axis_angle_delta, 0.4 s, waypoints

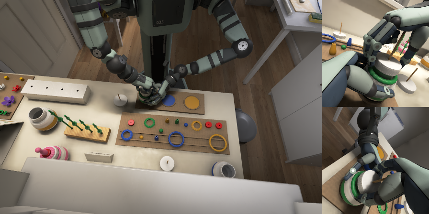R 394 -162 839, 0 2 -100, 31 95 2, 53, tips 14 4 104, 20 70 105, 5 69 105, -9 36 47. L 393 -162 802, -16 -94 -31, -99 17 0, 66, tips 13 -1 105, 18 -78 107, 4 -80 105, -10 -79 102. Base. Camera 820 -210 1478, -45 13 -88, 23 97 2

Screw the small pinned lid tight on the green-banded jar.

right position: 0.0 0.3 0.0; rotation: 0.00 -0.02 1.00 44.7; gripper: 6.3; thumb: -0.1 -0.4 0.0; index: 0.0 0.7 0.0; middle: 0.0 0.8 0.0; ring: 0.0 -0.2 0.7
left position: 0.0 0.2 -0.1; rotation: -0.41 -0.91 -0.07 0.1; gripper: 5.1; thumb: -0.2 -4.6 -0.9; index: -0.1 1.9 0.1; middle: -0.1 1.7 -0.1; ring: 0.1 0.9 0.0
base: 0.0 0.0 0.0
